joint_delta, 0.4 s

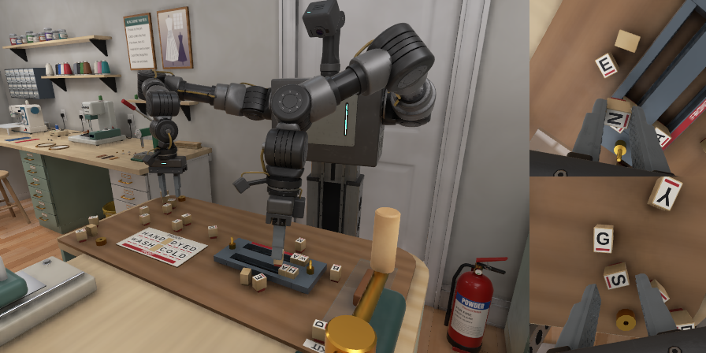R joints 121 68 -126 129 -78 4 -49, 377 -432 63, 0 0 -100, 28 -96 0, 36. L joints 113 -1 -127 77 -53 23 -83, 616 44 88, 13 -4 -99, -95 -28 -12, 23. Torso joints 721. Base. Camera 1159 269 433, -86 -40 -30, -41 91 -2

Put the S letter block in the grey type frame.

R499500500500501499500500 L498497508545510461316496 T501 B500500500
